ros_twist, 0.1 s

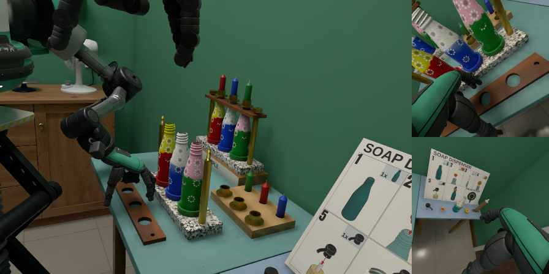R 473 -302 419, 0 1 -100, 100 0 0, 96, tips 15 -12 123, 24 105 124, 6 106 125, -10 40 66, -21 39 59. L 341 87 31, 1 1 -100, -82 -57 -1, 90, tips 15 6 125, 24 -99 125, 6 -99 125, -10 -40 66, -22 -39 59. Base. Camera 589 -588 435, -10 95 -31, 99 14 9

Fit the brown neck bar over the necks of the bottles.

right_twist: {linear: {x: 0.000, y: 0.000, z: 0.000}, angular: {x: 0.00, y: 0.00, z: 0.00}}
right_gripper: {position: 0.096}
right_thumb: {thumb_x: 0.000, thumb_y: 0.000, thumb_z: 0.000}
right_index: {index_x: 0.000, index_y: 0.000, index_z: 0.000}
right_middle: {middle_x: 0.000, middle_y: 0.000, middle_z: 0.000}
right_ring: {ring_x: 0.000, ring_y: 0.000, ring_z: 0.000}
right_little: {little_x: 0.000, little_y: 0.000, little_z: 0.000}
left_twist: {linear: {x: -0.002, y: -0.002, z: -0.040}, angular: {x: 0.00, y: 0.00, z: 0.00}}
left_gripper: {position: 0.090}
left_thumb: {thumb_x: 0.000, thumb_y: 0.000, thumb_z: 0.000}
left_index: {index_x: 0.000, index_y: 0.000, index_z: 0.000}
left_middle: {middle_x: 0.000, middle_y: 0.000, middle_z: 0.000}
left_ring: {ring_x: 0.000, ring_y: 0.000, ring_z: 0.000}
left_little: {little_x: 0.000, little_y: 0.000, little_z: 0.000}
cmd_vel: {linear: {x: 0.000, y: 0.000}, angular: {z: 0.00}}
